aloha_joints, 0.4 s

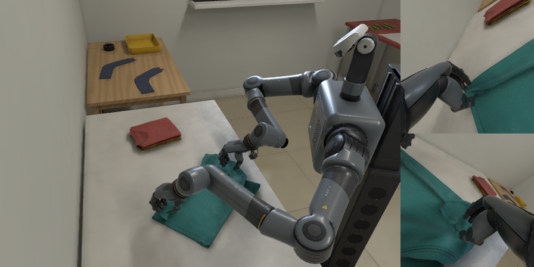R joints 70 30 -85 128 36 -112 125, 422 45 843, 6 -3 -100, 95 -31 6, 30, tips 17 24 123, 26 70 124, 6 70 125, -15 70 121. L joints 26 73 -32 111 62 -54 22, 602 304 839, 1 0 -100, -94 33 -1, 29, tips 17 -24 123, 26 -70 124, 6 -70 124, -15 -70 121. Torso joints 556. Base. Camera 368 1000 1671, 15 -80 -58, -98 -20 2
[0.458, 1.272, -0.551, 1.936, 1.081, -0.944, 0.377, 0.30, 0.017, -0.024, 0.123, 0.026, -0.070, 0.124, 0.006, -0.070, 0.124, -0.015, -0.070, 0.121, 1.226, 0.521, -1.484, 2.233, 0.630, -1.955, 2.178, 0.31, 0.017, 0.024, 0.123, 0.026, 0.070, 0.124, 0.006, 0.070, 0.125, -0.015, 0.070, 0.121, 0.556, 0.000, 0.000, 0.000]

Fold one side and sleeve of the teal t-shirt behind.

[0.355, 1.426, -0.432, 2.045, 1.197, -0.924, 0.375, 0.30, 0.017, -0.023, 0.123, 0.026, -0.070, 0.124, 0.006, -0.070, 0.124, -0.014, -0.070, 0.121, 1.348, 0.695, -1.483, 2.369, 0.754, -1.824, 2.121, 0.31, 0.017, 0.023, 0.124, 0.025, 0.070, 0.124, 0.006, 0.070, 0.125, -0.014, 0.070, 0.121, 0.560, 0.000, 0.000, 0.000]
